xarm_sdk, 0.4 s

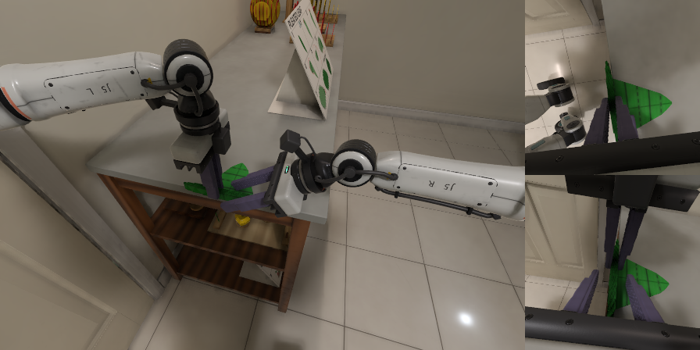R 452 130 18, 8 82 -57, 100 -9 0, 53. L 457 171 23, 1 0 -100, 100 -10 1, 13. Base. Head 10 46. Camera 149 14 407, 69 12 -72, 17 -99 0
right.set_servo_cartesian([451.7, 130.1, 17.6, 179.8, -55.2, 84.8])
right.set_gripper_position(349)
left.set_servo_cartesian([456.6, 171.3, 23.3, 179.6, -0.1, 84.5])
left.set_gripper_position(84)
base.move(0.0, 0.0, 0.0)
head.move(9.8, 45.8)

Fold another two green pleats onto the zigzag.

right.set_servo_cartesian([451.5, 131.3, 17.2, 180.6, -55.0, 84.2])
right.set_gripper_position(471)
left.set_servo_cartesian([453.2, 171.2, 22.7, 180.0, 0.0, 84.5])
left.set_gripper_position(0)
